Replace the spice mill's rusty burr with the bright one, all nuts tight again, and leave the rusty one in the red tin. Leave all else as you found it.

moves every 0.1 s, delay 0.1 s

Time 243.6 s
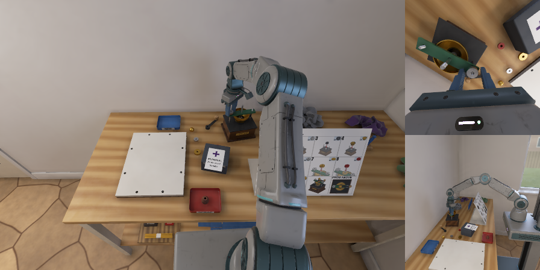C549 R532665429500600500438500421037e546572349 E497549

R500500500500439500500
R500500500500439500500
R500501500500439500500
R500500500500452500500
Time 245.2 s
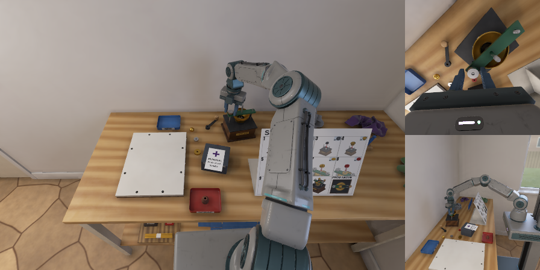C549 R532666429500600500587500451037e556577349 E497549

R500500500
hold
hold
R499500500500513500500
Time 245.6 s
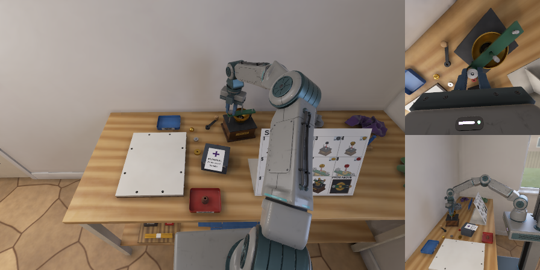C549 R532666429500600500587499451023e556577349 E497549

R499500500500537500500
R499500500500555500500e492494499
R499500500501562500500
R499500500501563500500
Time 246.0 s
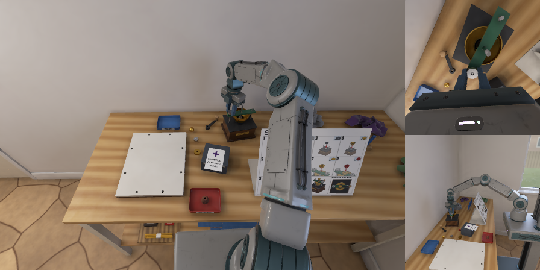C549 R532666429500600500559499419023e554576349 E497549

R499500500500563500500
R499500501500563500500
R499500501500563500500
R499500501500562500500
